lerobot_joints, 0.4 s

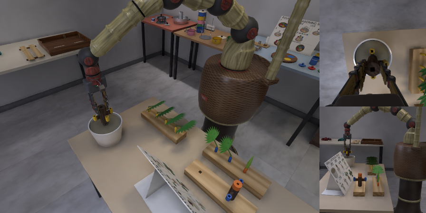R joints 5 52 18 56 0 53 67, 795 -64 229, 0 0 -100, -95 -31 0, 40. Torso joints 318. Camera 797 706 827, -30 -71 -64, -92 39 0
{"j1.pos": 4.7, "j2.pos": 52.3, "j3.pos": 17.7, "j4.pos": 56.2, "j5.pos": -0.3, "j6.pos": 53.2, "j7.pos": 67.5, "grip.pos": 30, "t1.pos": 317.9}

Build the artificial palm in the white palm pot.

{"j1.pos": 4.8, "j2.pos": 53.0, "j3.pos": 17.9, "j4.pos": 55.9, "j5.pos": -0.1, "j6.pos": 52.6, "j7.pos": 67.4, "grip.pos": 24, "t1.pos": 317.9}
